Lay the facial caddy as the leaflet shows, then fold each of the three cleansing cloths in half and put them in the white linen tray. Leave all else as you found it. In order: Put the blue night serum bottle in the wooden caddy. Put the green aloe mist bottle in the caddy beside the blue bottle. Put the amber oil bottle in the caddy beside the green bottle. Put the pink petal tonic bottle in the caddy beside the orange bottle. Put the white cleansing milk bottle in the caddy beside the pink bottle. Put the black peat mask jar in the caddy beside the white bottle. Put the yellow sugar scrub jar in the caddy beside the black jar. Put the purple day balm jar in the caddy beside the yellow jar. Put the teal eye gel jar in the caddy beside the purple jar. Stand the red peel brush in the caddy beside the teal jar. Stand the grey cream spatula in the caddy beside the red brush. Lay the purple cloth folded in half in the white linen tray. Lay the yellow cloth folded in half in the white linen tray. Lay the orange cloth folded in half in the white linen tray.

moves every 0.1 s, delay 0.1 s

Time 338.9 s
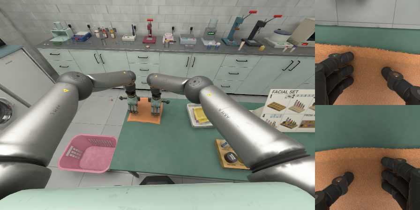C550 R498667374499600498489498401045t500468645i523531646m500531646r477531646e536563319 L456667380500600499512501599045t500532645i523469646m500469646r477470646e429559319

Rt500501500i500498500m500499500r500499500 Lt500498500i500502500m500501500r500501500
Rt500504500 Lt500496499r500502500
Rt500512497i500494499m500494499r500494499 Lt500488497i500506499m500506499r500506499
Rt500520494i500489498m500489498r500490498 L500502498t500479494i500511498m500510498r500511498
Rt500526491i500485497m500486497r500486497 Lt500475492i500515497m500514497r500514497
Rt500524490i500483496m500485496r500486497 Lt500477492i500516497m500514497r500514497
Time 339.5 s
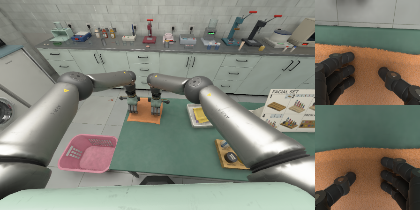C550 R498667374499600498489498401029t500479642i523528646m500526645r477525645e536563319 L456667379500600498512502599027t500520642i523473646m500475645r477476645e429559319

Rt500514495i500486497m500489498 Lt500488496
Rt500502501i500492499m500494500r500495500 Lt500517507i500495503m500494503r500494503
Rt500496505i500497501m500498501r500499501 Lt500519508i500493503m500492504
Rt500492506i500501502m500500502r500502502 Lt500518507i500491503m500490504r500489504
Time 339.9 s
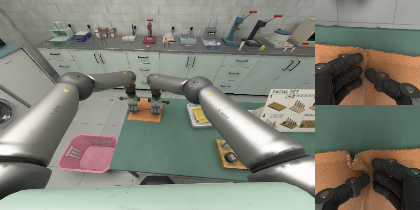C550 R498668374499600498489497401004t500495637i523516643m500516644r477515643e536564318 L456667379500600498512502599006t500508638i523483644m500484644r477484644e430559319

R502501499t500487506i500505502m500504502r500505502 Li500492503m500492503r500491503
Rt500484505i500507502m500506502r500507502 Lt500507502i500492502r500492502
Rt500486504i500507502m500506502r500507502 Lt500506501m500494501
Rt500487502i500507502m500507501r500507502 Lt500505501i500494501m500494501
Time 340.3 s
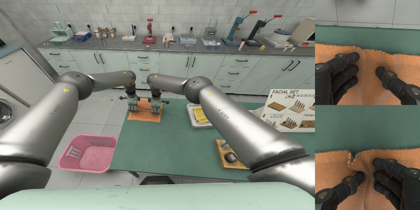C550 R498668374499600498489498401016t500484643i523518645m500518645r477518645e536563318 L456667380500600499512501599028t500523645i523478647m500477647r477477647e429559319

Rt500489502i500508502m500507501r500507502 Lt500505501
Rt500490502i500508502r500507502 Li500495501
Rt500498501i500503501m500502501r500502501 Lt500500501i500500501m500501500r500501500
Rt500505499i500499500m500499500r500499500 Lt500496499i500502499m500503499r500503499
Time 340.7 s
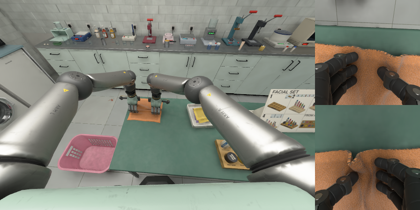C550 R498667374499600498489498401030t500475645i523521646m500522646r477521646e536563318 L456667380500600499512501599032t500526645i523476647m500476647r477475647e429559319

Rt500513496i500494499m500494499r500494499 Lt500488496i500506498m500507498r500507498
R501503496t500521492i500491497m500490497r500490497 Lt500481493i500510497m500510497r500511497
Rt500522491i500489497m500488497r500489497 Lt500480492i500511497m500511497r500512497
Rt500519492i500488497m500488497r500488497 Lt500478490i500514496m500514496r500514496
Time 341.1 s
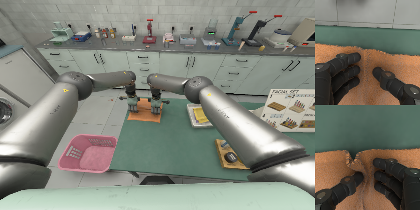C550 R498668374499600498489498401006t500491639i523515644m500515644r477514644e536563319 L456667379500600499512501599009t500511640i523484645m500484645r477484645e429559319

Rt500509496r500492498 Lt500487495
Rt500503500i500496500m500493499r500496500 Lt500515507i500494503m500494503r500493503
Rt500499502i500499501m500494500r500500501 Lt500514507i500493504r500492504
Rt500498502i500500501m500495500 Lt500509505i500494503m500497501r500495503
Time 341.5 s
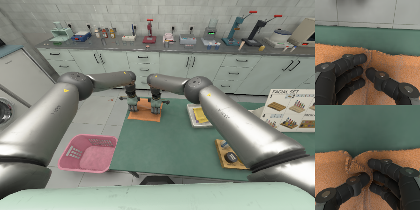C550 R498668374499600498489498401004t500494639i523510644m500515645r477509644e536563318 L456667380500600499512501599007t500510641i523488644m500485645r477488645e429559319

Rt500497503r500501501 Lt500499500i500499500m500501500r500501500
Rt500496503i500501501m500496500 Lt500496499
Rt500498502 Lt500495499i500501500m500502500r500502500
Rt500502500i500498500m500493499r500499500 Lt500489496i500505499m500505498r500506498
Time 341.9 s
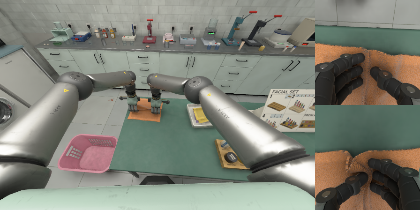C550 R498667374499600498489498401006t500492641i523510645m500516646r477510645e536563319 L456667380500600499512501599010t500513643i523487645m500485646r477487646e429559319

Rt500505498i500497499m500492498r500497499 Lt500483492i500509498m500510497r500510497
Rt500512494i500492498m500487496r500493498 Lt500478487i500513495m500513495r500514494
Rt500517490i500490496m500484494r500490496 Lt500480488m500514495r500512495
Rt500519489i500488496m500483494r500489496 Lt500480488i500509496m500515495
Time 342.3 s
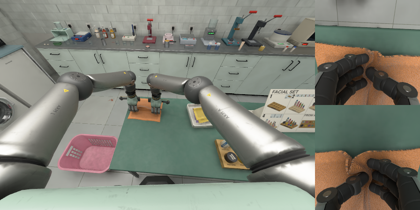C550 R498667374499600498489497401003t500494641i523507644m500514646r477507644e536563319 L456667380500600499512501599002t500506641i523495643m500486645r477495643e429559319

Rt500519489i500489496m500482494r500490496 Li500505498r500507497
Rt500519488
Rt500520488i500491496r500491496 Lt500480488m500516495
Rm500481493r500491496 Li500502500r500507498
Lr500508497
Rr500491496 L500500499t500480487i500503500m500517495
Lt500479487i500503499
Ri500491496 Lm500518494r500508496
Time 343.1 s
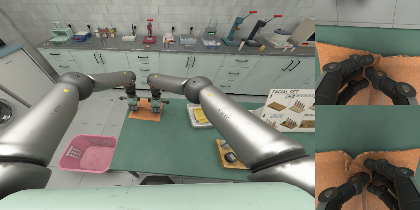C550 R498667374499600498489498401002t500495641i523504644m500514646r477504644e536563319 L456667380500600499512501599001t500505642i523501641m500486646r477497643e429559319

hold
R502502499 L500500499i500503499
R502499499 L500497499r500509496
R502496498 L500494498
R502493498r500491496 L499490498t500479486
R502489497i500492496m500481493 L500487497m500520493
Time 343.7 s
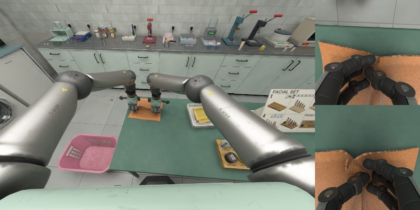C550 R498667373499600498489498401001t500495641i523502644m500514646r477504644e537563318 L456666379500600498512502599001t500503641i523503641m500485646r477498643e429558319

R502485497t500521487r500491496 L500484497t500480487
R503484497 L500483497
R503483497 L499481497i500501499m500522491r500508496
R503481497 L499479497t500486491i500502499r500508496
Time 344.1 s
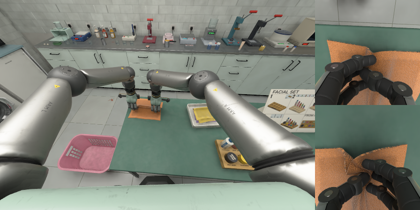C550 R498661373499600498489498401001t500495641i523501643m500514647r477503644e540559319 L456659378500600499512501599000t500497638i523504640m500485648r477499643e426554319

R502479497m500480493 L499476498
R502477496 L499475497i500501500
R503476496 L500473497
R503475497i500493497m500480492r500491496 L500472496m500522491r500509496
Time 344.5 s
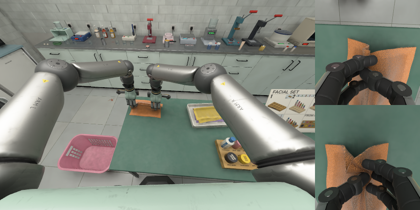C550 R498652372499600498489498401001t500494642i523501643m500513647r477503644e543553320 L456650378500600499512501599000t500496638i523505640m500485648r477499643e423548318

R502474496 L499473496i500501500
R502474496 L498473495
R502475494 L499473492t500485490
R502476491t500522486 L499475487
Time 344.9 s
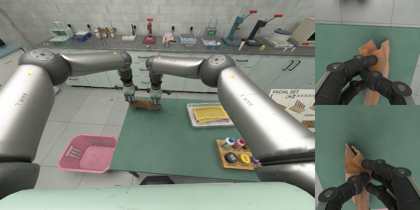C550 R498641372499600498489498401001t500494642i523500643m500513647r477502644e546546321 L456638376500600499512501599000t500497639i523506640m500485648r477500643e420541317

R502477487500499500500e507481499 L498479483500499500500m500522491r500509496
R502480483500498500500e508478498 L498483478500498500500i500501500
R501484479500498500500e511482498 L497488475500497500500m500523490
R500489477 L497493474t500484489r500509495e486491493
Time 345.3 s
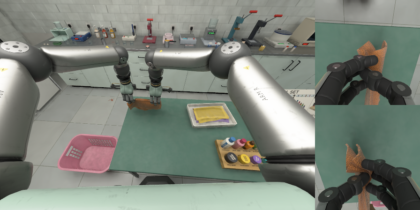C550 R497632366499600498491498400001t500494642i523500643m500513647r477502644e550537320 L455630369500600499510501599000t500497639i523507640m500485648r477500644e413535314

R500493475500498500500 L497496473499498501500e488487492
R501496474500497500500 L498498472499497501500e486492492
R501497474e507493499 L498499472500497500500i500501500r500510495e485497492
R500497474499498499500e503490498 L497498472500497500500
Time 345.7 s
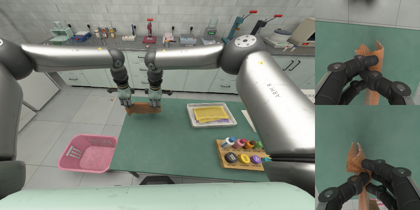C550 R496630355499600499494499400001t500494642i523500643m500513647r477502644e557532319 L454629356500600499506501600000t500496639i523507640m500485648r477500644e403530309

R500498473499497499500e504492498 L497498472499497500500
R500498473500497500500e506495499 L497498472499497500500m500524490
R500499475500498500500 L497499473500497500500
R501498477500498500500 L498498474
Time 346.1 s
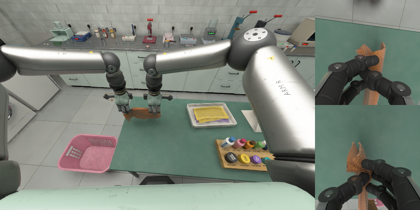C550 R496629345499600498498498400001t500495642i523500643m500513647r477502644e559530319 L453629347501600499503501600000t500496639i523508640m500485648r477500644e399530306

R501499478 L498499475500498501500
R501499479500499500500 L498498478499498501500
R501499482499499500500 L498498481499498500500
R501499484499499500500 L498499482
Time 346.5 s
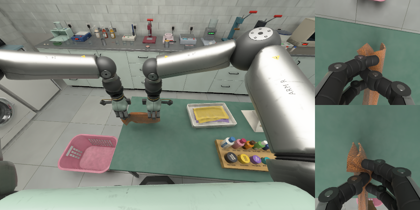C550 R495629337499600499501499400001t500495642i523500643m500513647r477502644e561529319 L452628337500600498500502600000t500497639i523508640m500486649r477501644e393530303

R501499486500499499500 L498499484500499500500
R502499487500499499500 L499499486
R502499489 L499499489500499501500
R502499491 L499499491
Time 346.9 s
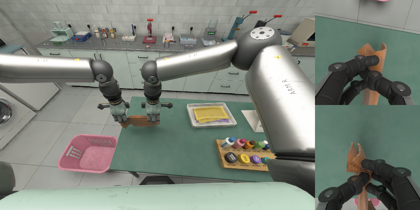C550 R494629331500600498502498400001t500495642i523500643m500513647r477502644e562529319 L452628331501600499499501600000t500497639i523508640m500486649r477501644e390530301

R502499495500500500500
hold
hold
hold
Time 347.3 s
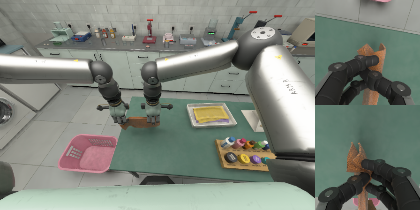C550 R494629330499600498502498400001t500495642i523500643m500513647r477502644e562529319 L452628330501600499499501600000t500497639i523508640m500486649r477501644e389530301

hold
L500499498
hold
hold
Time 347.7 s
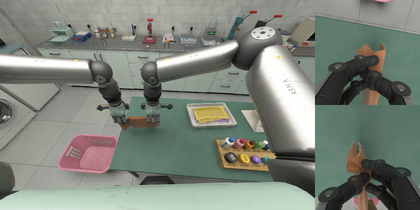C550 R494629330499600498502498400001t500495642i523500643m500513647r477502644e562529319 L452628329500600499499501600000t500497639i523508640m500486649r477501644e389530301

hold
hold
hold
hold
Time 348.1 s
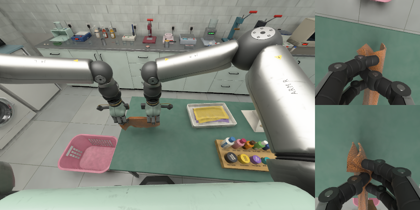C550 R494629330499600498502498400001t500495642i523500643m500513647r477502644e562529319 L452628329500600499499501600000t500497639i523508640m500486649r477501644e389530301

hold
hold
hold
B500497500
B500489499
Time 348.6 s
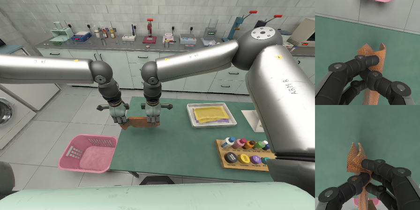C550 R494629330499600498502498400001t500495642i523500643m500513647r477502644e562529319 L452628329501600499499501600000t500497639i523508640m500486649r477501644e390530301

B499477497
B499465496
B498456495
B498447494
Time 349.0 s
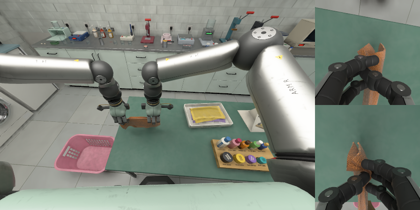C550 R495629330500600498502498400001t500495642i523500643m500513647r477502644e565529319 L453629329501600499499501600000t500497639i523508640m500486649r477501644e392530301

B498442493
B498438492
B497435492
B497435492
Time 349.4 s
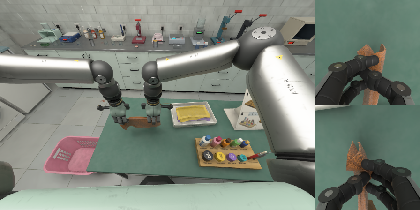C550 R494629330499600498502498400001t500495642i523500643m500513647r477502644e562529319 L452628329500600499499501600000t500497639i523508640m500486649r477501644e390530301

B497437492
B498439492
B498447494
B498454494
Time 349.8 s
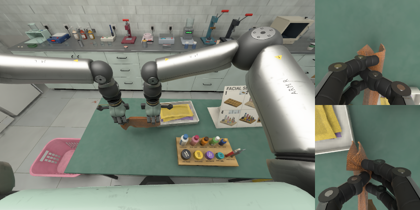C550 R494629330499600498502498400001t500495642i523500643m500513647r477502644e561529319 L452628329500600499499501600000t500497639i523508640m500486649r477501644e389530301

B499464495
B500474497
B500485499
hold
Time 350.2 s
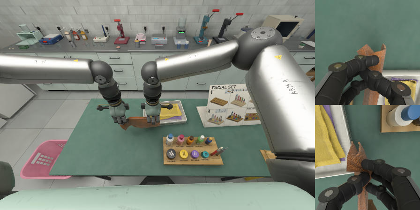C550 R494629330499600498502498400001t500495642i523499643m500513647r477502644e561529319 L451628329500600499499501600000t500497639i523508640m500486649r477501644e388530301

hold
R498499499 L498500499 B500500500
R500499499500500500500
hold
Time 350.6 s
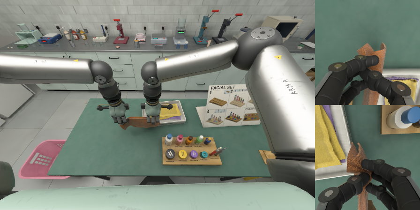C550 R494629330499600498502498400001t500495642i523499643m500513647r477502644e563529319 L452628330501600499499501600000t500497639i523508640m500486649r477501644e390530301

L502498499t500483489
hold
hold
Lt500483488i500501500m500524489r500510495
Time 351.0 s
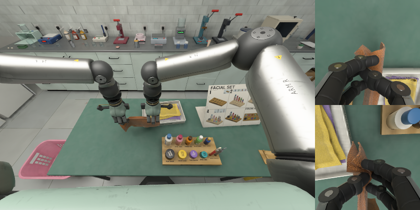C550 R494629330499600498502498400001t500495642i523499643m500513647r477502644e562529319 L452628330500600499499501600000t500496640i523508640m500485649r477501644e389530301

Lm500525489
hold
hold
Li500501500
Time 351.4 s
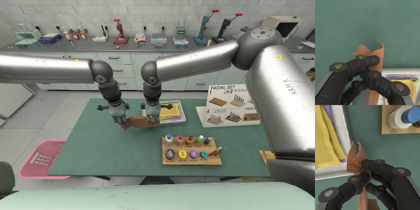C550 R494629330499600498502498400001t500495642i523499643m500513647r477502644e562529319 L452628330500600499499501600000t500496640i523509640m500485649r477502644e390530301

hold
hold
hold
hold
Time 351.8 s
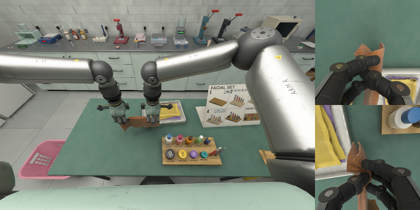C550 R494629330499600498502498400001t500495642i523499643m500513647r477502644e562529319 L452628330500600499499501600000t500496640i523509640m500485649r477502644e390530301

hold
hold
hold
R507500499 L505500499
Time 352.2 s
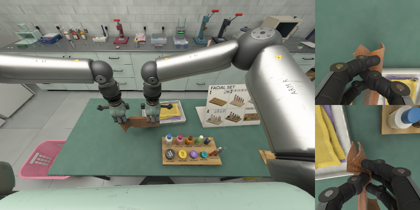C550 R494629330499600498502498400001t500495642i523499643m500513647r477502644e562529319 L452628330500600499499501600000t500496640i523510640m500485649r477502644e390530301

R513500499 L511500499e511494506
R518501500 L516500499e516489508
R522501501500499500500 L520500499500499500500e519493510
R524501500 L523500499e519498511
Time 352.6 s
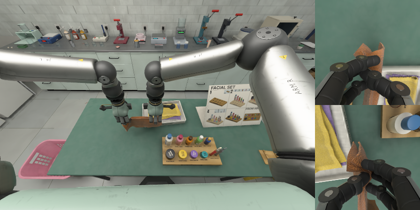C550 R498629330499600498502498400001t500495642i523499643m500513647r477502644e566529319 L456629329500600499499501600000t500496640i523510640m500485649r477502644e394528303

R527501501 L525500499500499500500
R530501502500499500500 L528500500500498500500
R533501502500498499500 L531501500
R535501502 L532502499500498500500
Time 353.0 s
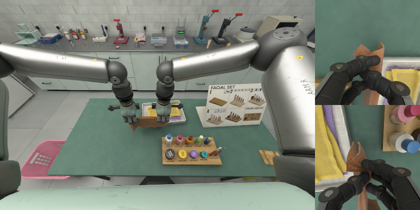C550 R508629331499600498504498400001t500495642i523500643m500513647r477502644e576529317 L467629330501600498497502600000t500496640i523510640m500485649r477503644e402527308

R535501502501499500500 L533501499
R534501501501499500500 L532501500501498500500
R532502501500498499500e523498491 L530501499
R529501501 L527501499500499500500
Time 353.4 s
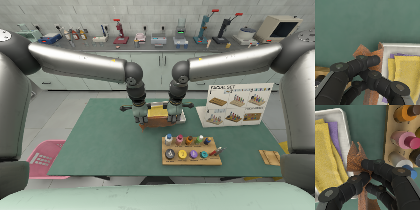C550 R524630332499600498507498400001t500495642i523500643m500513647r477502644e590529312 L482630330501600499494501600000t500496640i523510640m500485649r477503644e417529314

R525501501 L523501499500499500500
R521501501 L519501499500499500500e520501505
R518501502 L516501500e517501504
R510503505500499500500 L508503504e511503503
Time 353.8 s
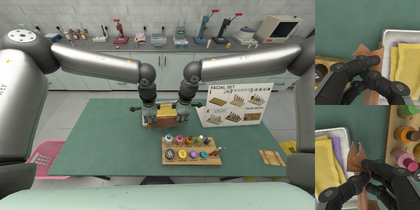C550 R533631333499600498508498400001t500495642i523500643m500513647r477502644e596529310 L491630330501600499493501600000t500496640i523510640m500485649r477503644e424529316

R502506510 L500506509e505505502
R498507513500500499500 L496508513e503506502
R498508515 L496509515e504506502
R498508515 L496508515
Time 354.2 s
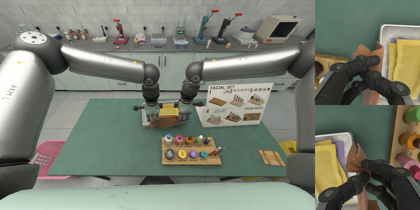C550 R535634337499600498508498400001t500495642i523500643m500513647r477502644e596531310 L493633334501600498493502600000t500496640i523510640m500485649r477503644e427531317

R499507515 L497507515
R499506515 L497506515
R499506516 L497506515t500483488
R498505517i500494497 L496506516
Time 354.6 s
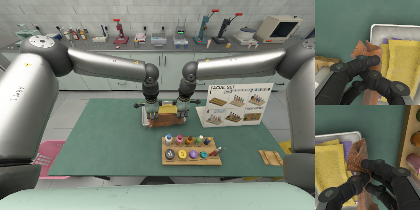C550 R534637344500600498508498400001t500495642i523500643m500513647r477502644e592533312 L493636341501600498493502600000t500496640i523510640m500485649r477503643e428533317

R498504516 L496505516
R498504516 L496504516
R498504516 L496504516
R498504517 L497505516
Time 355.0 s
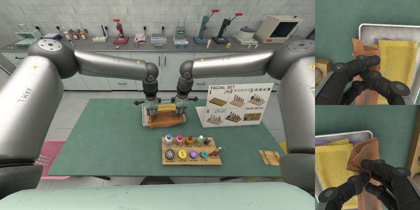C550 R533640351500600498508498400001t500495642i523500643m500513647r477502644e588535314 L492639348501600498493502600000t500496640i523510640m500485649r477503643e431535318

R498505517 L497505516
R498505516 L496505516
R498506516 L496506516t500483488
R498507516 L497507515
